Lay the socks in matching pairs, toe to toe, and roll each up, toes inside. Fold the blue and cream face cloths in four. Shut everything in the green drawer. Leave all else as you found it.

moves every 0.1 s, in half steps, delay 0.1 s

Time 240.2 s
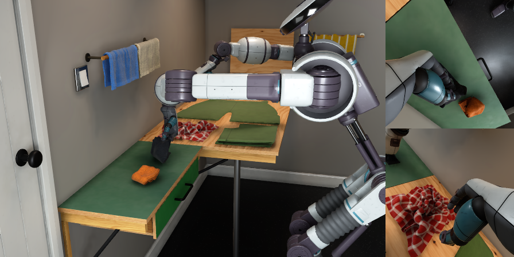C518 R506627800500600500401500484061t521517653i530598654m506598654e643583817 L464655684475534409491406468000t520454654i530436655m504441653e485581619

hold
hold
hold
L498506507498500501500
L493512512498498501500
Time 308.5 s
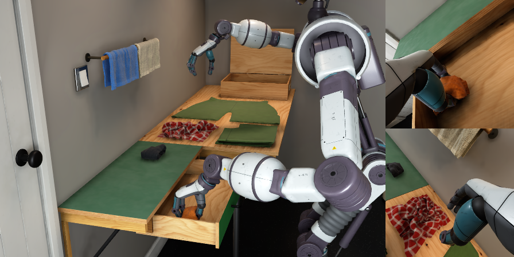C518 R506600800500600500401500484061t521517653i530598654m506598654e641569815 L493697591501600500595499469017t521464653i530426655m506428654e593620498

L500510498
L500510500
L500508502
L500508500
L500510500
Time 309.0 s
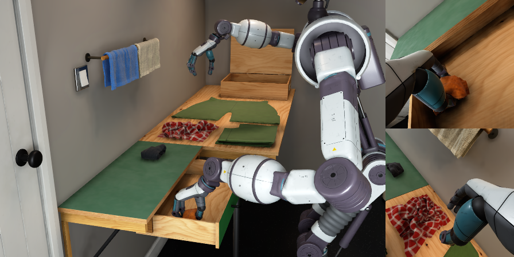C518 R506600800500600500401500484061t521517653i530598654m506598654e641569815 L493700591501600500595499469017t521464653i530426655m506428654e593621499

L500510500
L500508500
L500500500
hold
hold
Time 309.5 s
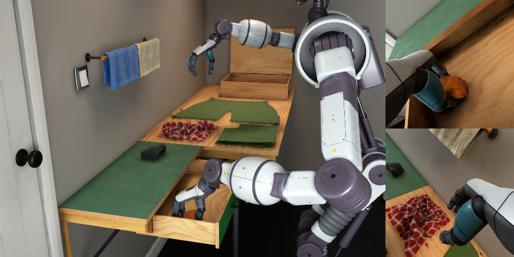C518 R506600800500600500401500484061t521517653i530598654m506598654e642569815 L493701591501600500595499468016t521464653i530426655m506428654e594622500

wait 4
Lt500502501i500497501m500495501
Lt500514501i500482502m500482502
Lt500527500i500470500m500471501
Lt500527500m500468500
Lt500519499i500475497m501473498
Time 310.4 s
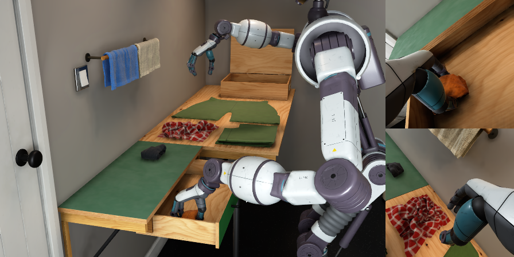C518 R506600800500600500401500484061t521517653i530598654m506598654e641569815 L493701591501600500595499469044t521476654i530411656m505413656e594622500

Li500488499m501479498
Lm501486498
Li500500501
Li500501500m499500500
Lm499506501
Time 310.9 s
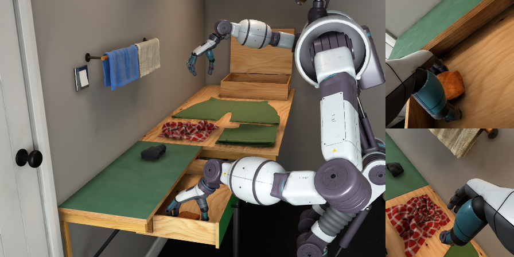C518 R506600800500600500401500484061t521517653i530598654m506598654e641569815 L493701591501600500595499469090t521495653i530389655m507381653e594622500

Lm499508502
Lm500506501
hold
hold
Lm500501500
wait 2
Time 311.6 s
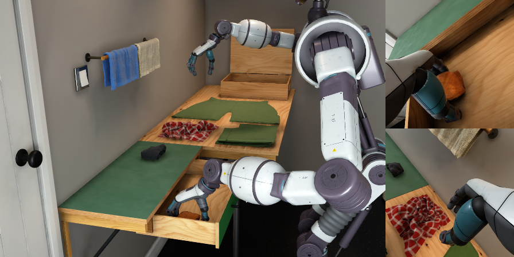C518 R506600800500600500401500484061t521517653i530598654m506598654e641569815 L493701591501600500595499469086t521495653i530389654m506389654e594622500

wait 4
L500494500
L500486500
L500476500
L502468500
L502458500
L500450500
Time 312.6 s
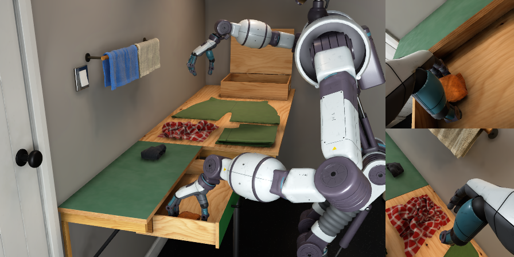C518 R506600800500600500401500484061t521517653i530598654m506598654e641569815 L493696591501600500595499469086t521495653i530389654m506389654e593620498

L498444500
L500444502
L500444502
L499444504
L497442505
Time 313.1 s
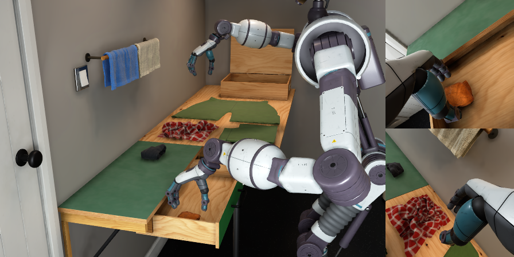C518 R506600800500600500401500484061t521517653i530598654m506598654e641569815 L493680591501600500595499469085t521495653i530389654m506389654e589611493

L495442509
L496444511e476474490
L496450511
L497468507
hold
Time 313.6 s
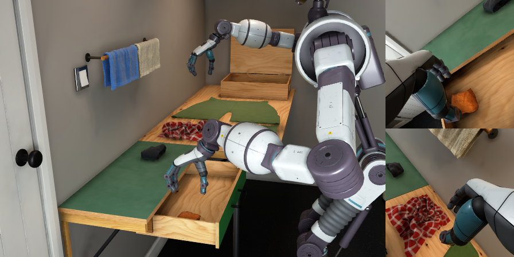C518 R506600800500600500401500484061t521517653i530598654m506598654e642569815 L492666594501600500595499468085t521495653i530389654m506389654e584606492

hold
L500500500
L498498502t500501500i500498500m500498500
L494494511t500505500i500495500m500495500
L488490522t500508500i500492500m500492500
L478482538
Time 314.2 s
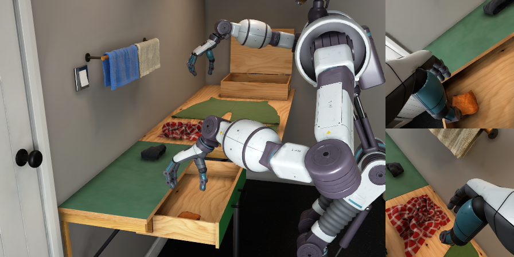C518 R506600800500600500401500484061t521517653i530598654m506598654e642569815 L491664595501600500595499468089t521496653i530387655m506387654e583607492

L470476552500502502500
L468474562
L468474564
L466474565
L469478566
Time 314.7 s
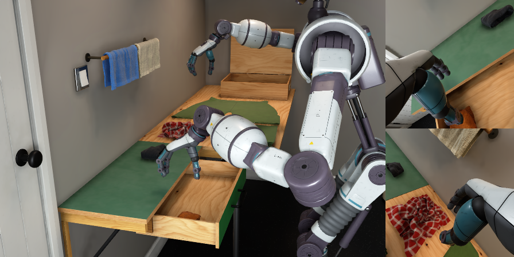C518 R506600800500600500401500484061t521517653i530598654m506598654e641569815 L483657611500600500595500468102t521503653i530381655m506381654e568622508

L469482566
L469486566
L471488568
L471492570
L474494571
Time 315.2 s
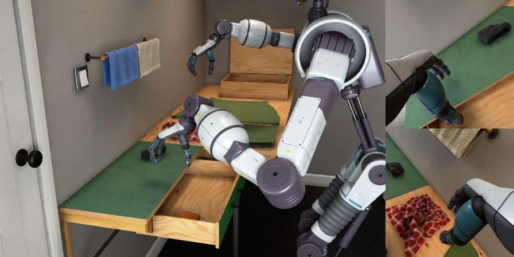C518 R506600800500600500401500484061t521517653i530598654m506598654e641569815 L475653627500600500595500467102t521503653i530381655m506381654e557631523

L474496571
L474496573
L474496573
L476496575
L476496575
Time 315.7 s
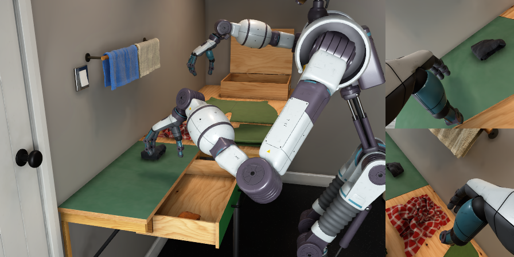C518 R506600800500600500401500484061t521517653i530598654m506598654e641569815 L467652649500600500595500467102t521503653i530381655m506381654e543639548

L478496575e465506567
L478496575e467502567
L476498573e469502568
L476498573e473500568
L476498571e475498565
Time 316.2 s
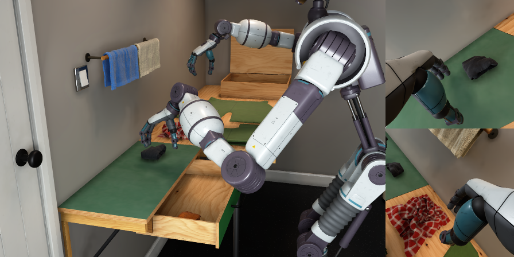C518 R506600800500600500401500484061t521517653i530598654m506598654e641569815 L461651668500600500595500467102t521503653i530381655m506381654e535639564

L475498569e476496563
L475504565
L474508563
L473520557
L477532553502500502500
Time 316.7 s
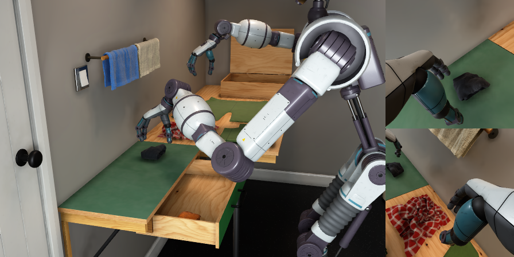C518 R506600800500600500401500484061t521517653i530598654m506598654e641569815 L454652688500600499595500467102t521503653i530381655m506381654e528638585

L482532540
L486524527
L492512512
L498504502
hold
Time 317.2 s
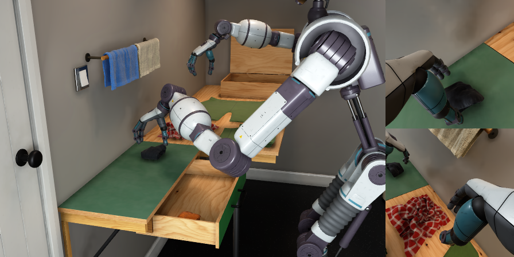C518 R506600800500600500401500484061t521517653i530598654m506598654e641569815 L450658696500600500595500467102t521503653i530381655m506381654e528638590

hold
hold
L500506500
L498510500
L498512500
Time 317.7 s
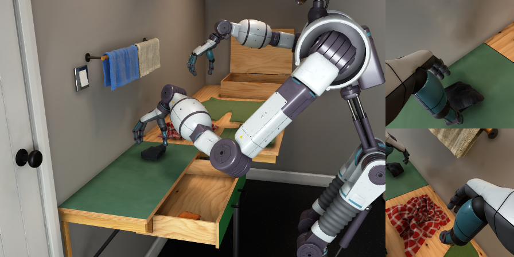C518 R506600800500600500401500484061t521517653i530598654m506598654e642569815 L450659696500600500595501467102t521503653i530381655m506381654e528638590

L498510500
L498512500
L498512500
L500512500
L500510500
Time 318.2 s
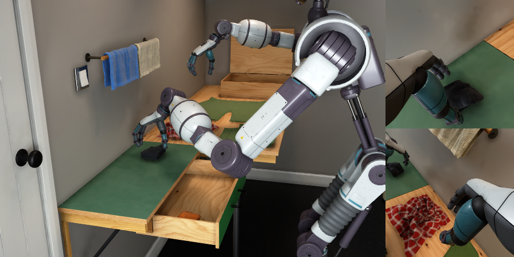C518 R506600800500600500401500484061t521517653i530598654m506598654e642569815 L449662696500600500595500467102t521503653i530381654m506381654e529639590

L500510500
L498510500
L498512500
L500512500
L500512500
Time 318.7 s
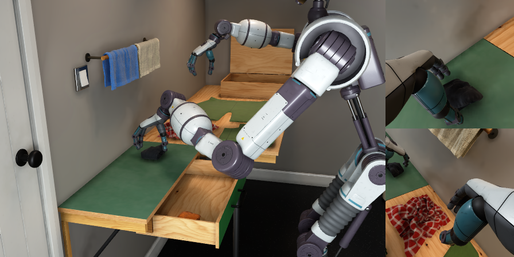C518 R506600800500600500401500484061t521517653i530598654m506598654e642569815 L449665696500600500595500467102t521503653i530381654m506381654e530640590

L500510498
L500512498
L500512500
L500512500e498498498
L500512500
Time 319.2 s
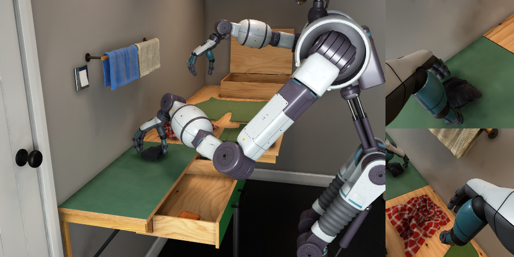C518 R506600800500600500401500484061t521517653i530598654m506598654e642569815 L449668696500600500595500467102t521503653i530381654m506381654e531641590

L500512500
L500510500500500498500
L500510500
L500512500
L500514500
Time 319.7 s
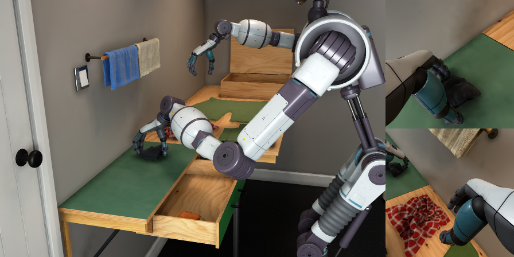C518 R506600800500600500401500484061t521517653i530598654m506598654e642569815 L449672696500600500595500467102t521503653i530381654m506381654e531641589

L500510500
hold
hold
Lt500499500i500501500
Lt500496500i500504500m500504500
Lt500492500i500508500m500507500
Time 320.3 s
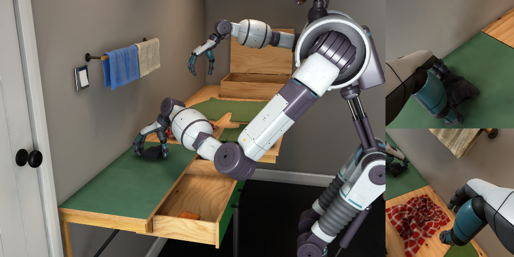C518 R506600800500600500401500484061t521517653i530598654m506598654e642569815 L449673696500600500595500467101t521503653i530382655m506381654e532642589

Lt500490500i500510500m500510500
Lt500489500i500511500m500511500
Lt500489500i500511500m500511500
Lt500489500i500511500m500511500
Lt500490500i500511500m500511500
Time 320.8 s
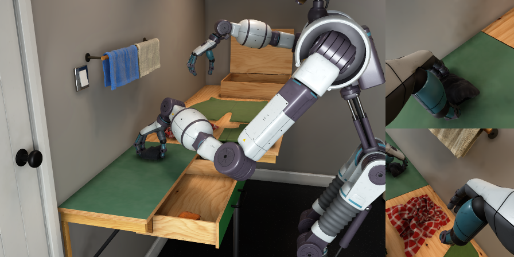C518 R506600800500600500401500484061t521517653i530598654m506598654e642569815 L449673696500600500595500467070t521488653i530398655m506396654e532642589

Lt500490500i500511500m500512500
Lt500491500i500511500m500512500
Lt500491500i500511500m500511500
Lt500491500i500505500m500505500
Lt500496500i500501500m500501500
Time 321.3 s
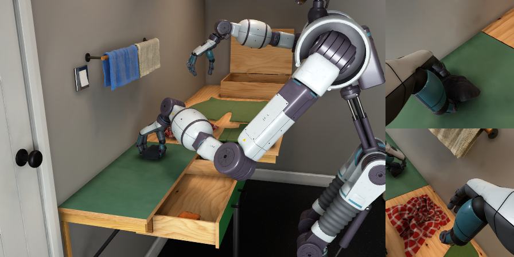C518 R506600800500600500401500484061t521517653i530598654m506598654e642569815 L449673696500600500595500467040t521474653i530414655m506414655e532641589

Lt501488498i500509498m500505499
Lt502476493i500519495m500511497
Lt503468490i500524493m500514496
Lt502477492i500516495m500511497
Lt501489497i500509498m500505499
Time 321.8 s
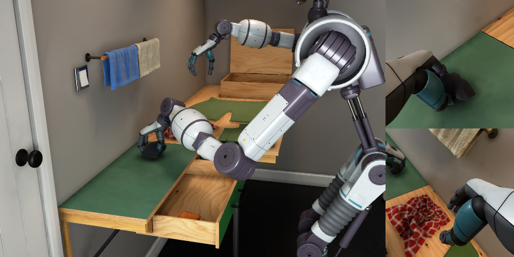C518 R506600800500600500401500484061t521517653i530598654m506598654e642569815 L449673696500600500595500467009t522455650i530427652m506425652e532641589

Lt501496499i499506499m500502500
Lt500499501i499504500m500501501
Lt500501501i500503500
Lt500501501i500502500
Lt500501500i500502500m500501500
Lt500501500
Lt500501500i500501500
Lt500501501m500500501
hold
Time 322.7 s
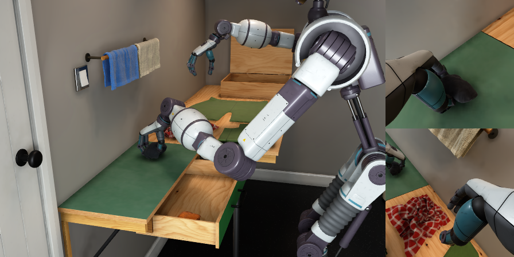C518 R506600800500600500401500484061t521517653i530598654m506598654e642569815 L449673696500600500595500467017t521463653i530427654m505425654e532641589

Lt500501500i500500501
Lm500501500
Lt500499500i500501500
hold
hold
Lt500499500
Lm500501500
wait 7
L500498500
L500494500
L500490500
L500488500
L500486498
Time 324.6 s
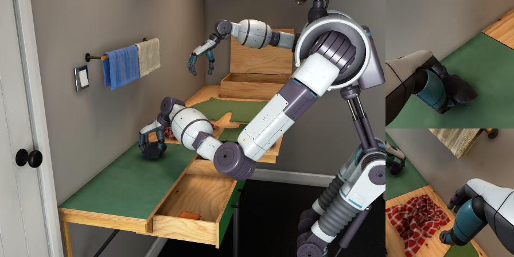C518 R506600800500600500401500484061t521517653i530598654m506598654e642569815 L449672696500600500595500467017t521464653i530426655m505426655e531641590

L500484498500500502500
L500482500
L502480500
L502480498
L501482494
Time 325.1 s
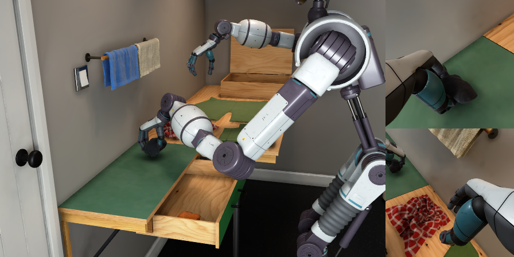C518 R506600800500600500401500484061t521517653i530598654m506598654e642569815 L449667696499600500595501467017t521464653i530426655m505426655e531641589

L503482491
L503480491
L503482493
L503488495
hold
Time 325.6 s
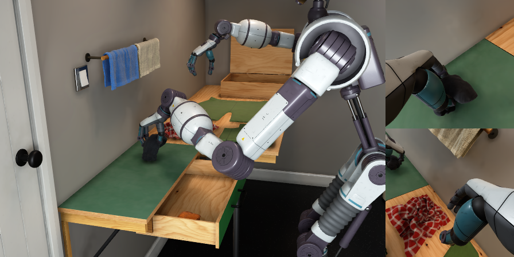C518 R506600800500600500401500484061t521517653i530598654m506598654e642569815 L450662694499600500595501467017t521464653i530426655m505426655e530640588

hold
hold
hold
hold
hold
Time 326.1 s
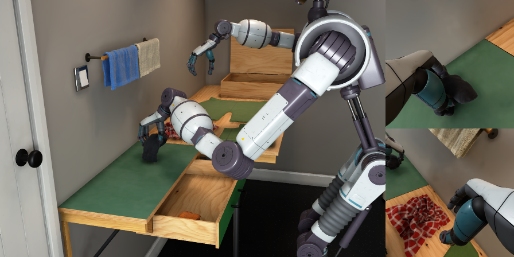C518 R506600800500600500401500484061t521517653i530598654m506598654e642569815 L450662693500600500595501467017t521464653i530426655m505426655e530640588

hold
hold
hold
hold
hold
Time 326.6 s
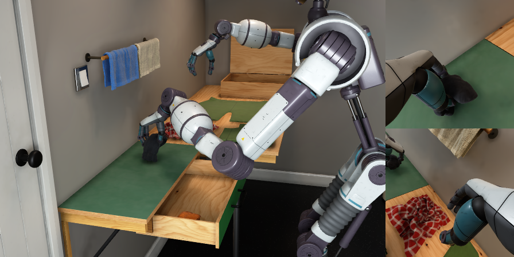C518 R506600800500600500401500484061t521517653i530598654m506598654e642569815 L450662693500600500595501467017t521464653i530426655m505426655e530640588

hold
L505498491
L511494482
L519490470e503502469
L524490461e507502460
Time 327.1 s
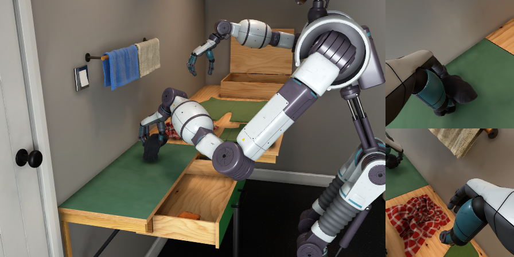C518 R506600800500600500401500484061t521517653i530598654m506598654e642569815 L452661691499600500595501467017t521464653i530426655m505426655e531640584

L529490455e513504457
L531488454500498498500
L533490454
L533492454
L533492456
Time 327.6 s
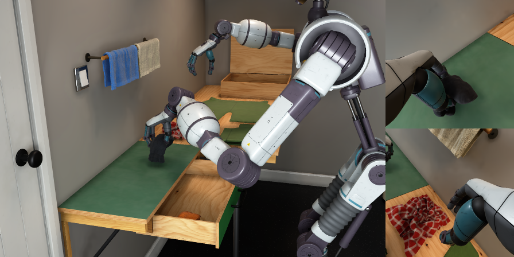C518 R506600800500600500401500484061t521517653i530598654m506598654e642569815 L460658679500600500595500468017t521464653i530426655m505426655e536642571

L533494456
L533496458
L535500457
L535500457e520498452
L537500457
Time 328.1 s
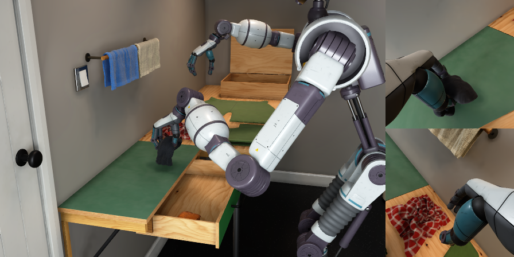C518 R506600800500600500401500484061t521517653i530598654m506598654e642569815 L469657668500600500595500468017t521464653i530426655m505426655e541643562

L539502457
L541504456
L542504458
L540504459
L540506459
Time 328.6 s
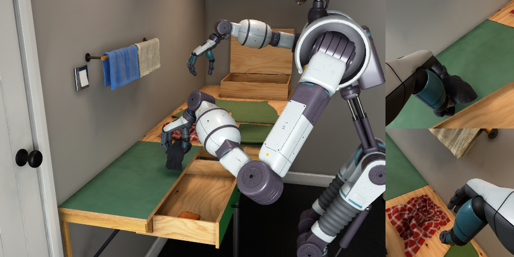C518 R506600800500600500401500484061t521517653i530598654m506598654e642569815 L481657655500600500595500468017t521464653i530426655m505426655e551643546

L540508459
L540508461e530488450
L538506463
L538508463
L537512465
